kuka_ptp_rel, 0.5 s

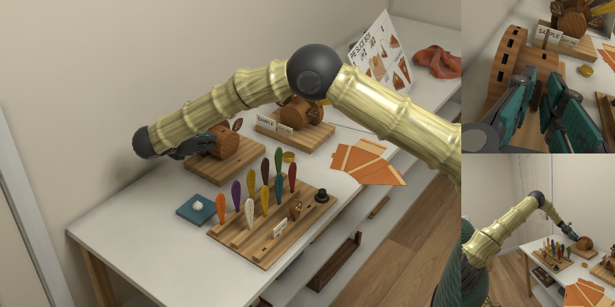R joints 120 -6 9 66 -59 -91 132, 900 -271 117, -17 -87 -47, -98 19 0, 16. Torso joints 465. Base. Camera 201 707 966, 43 -68 -60, -86 -51 -4

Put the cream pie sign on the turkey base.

PTP_REL {A1 0.06, A2 -1.31, A3 0.28, A4 -1.67, A5 1.05, A6 -1.48, A7 -0.89}
GRIP(16.0)
